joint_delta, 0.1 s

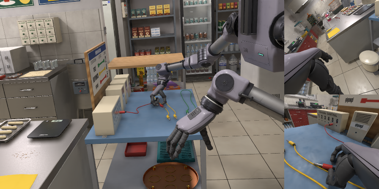R joints 12 54 49 98 -75 -48, 380 -594 4, -17 44 -88, 97 25 -6, 11, tips 15 28 108, 22 64 110, 5 43 74, -11 40 66, -27 38 59. L joints 3 52 129 -139 84 -150, 412 290 186, 0 0 -100, -100 0 0, 96, tips 15 12 123, 26 -105 124, 5 -106 125, -16 -106 122, -40 -102 103. Torso joints 527. Base. Camera 585 1001 596, -6 -95 -30, -99 9 -9

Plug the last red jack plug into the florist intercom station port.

R527487484473493501501t500500500i500501500m500500500r500500500l500500500 L500500500501500500500 B500500500
